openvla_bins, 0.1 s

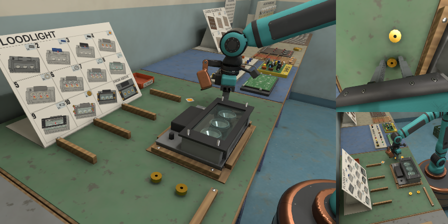R 208 -29 870, -4 88 47, -22 45 -87, 36. Camera 388, 4 -88 -47

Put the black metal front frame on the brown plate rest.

128 126 127 128 128 128 84
